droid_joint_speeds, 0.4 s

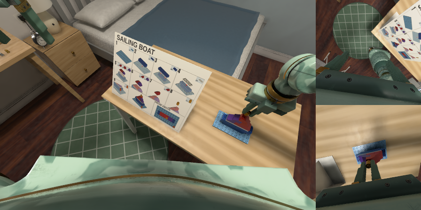R joints 79 78 -84 131 108 -100 -67, 350 -350 136, 0 0 -100, -49 -87 0, 15. L joints 133 68 -102 109 157 -131 90, 415 329 379, 0 0 -100, 0 -100 0, 110. Torso joints 282. Base. Camera 139 -21 561, 47 4 -88, 5 -100 -2

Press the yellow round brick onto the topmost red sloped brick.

[-0.03, -0.01, -0.01, 0.00, -0.04, 0.03, -0.01, 1.00, 0.00, 0.00, 0.00, 0.00, 0.00, 0.00, 0.00, 0.00, 0.000, 0.000, 0.000, 0.000]
